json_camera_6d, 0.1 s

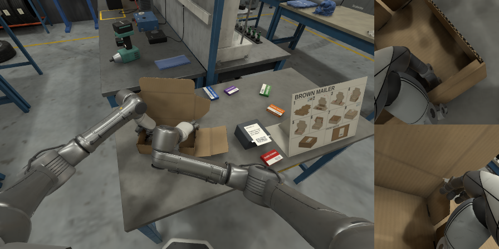R -12 66 775, 9 54 84, 52 -74 42, 104, tips 8 -21 127, 25 125 128, 7 124 128, -12 124 125. L -216 65 832, -37 58 72, -93 -30 -23, 9, tips 17 -39 132, 25 -64 134, 6 -64 134, -11 -46 61. Base. Head 3 49. Camera 698, 0 -65 -76
{"right": {"position": [-0.012, 0.066, 0.775], "rotation": [-0.846, -0.402, 0.351, 0.525, -0.743, 0.416], "gripper": 0.104, "thumb": [0.008, -0.021, 0.127], "index": [0.025, 0.125, 0.128], "middle": [0.007, 0.124, 0.128], "ring": [-0.012, 0.124, 0.125]}, "left": {"position": [-0.216, 0.065, 0.832], "rotation": [-0.085, 0.755, -0.650, -0.926, -0.301, -0.229], "gripper": 0.009, "thumb": [0.017, -0.039, 0.132], "index": [0.025, -0.064, 0.134], "middle": [0.006, -0.064, 0.134], "ring": [-0.011, -0.046, 0.061]}, "base": [0.000, 0.000, 0.000], "head": [0.059, 0.858]}

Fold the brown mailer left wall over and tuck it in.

{"right": {"position": [-0.012, 0.073, 0.781], "rotation": [-0.846, -0.403, 0.351, 0.530, -0.716, 0.455], "gripper": 0.104, "thumb": [0.008, -0.022, 0.127], "index": [0.025, 0.123, 0.128], "middle": [0.006, 0.109, 0.132], "ring": [-0.012, 0.124, 0.125]}, "left": {"position": [-0.216, 0.062, 0.830], "rotation": [-0.085, 0.751, -0.655, -0.968, -0.218, -0.123], "gripper": 0.000, "thumb": [0.017, -0.064, 0.122], "index": [0.023, -0.049, 0.129], "middle": [0.006, -0.051, 0.128], "ring": [-0.011, -0.046, 0.061]}, "base": [0.000, 0.000, 0.000], "head": [0.058, 0.858]}
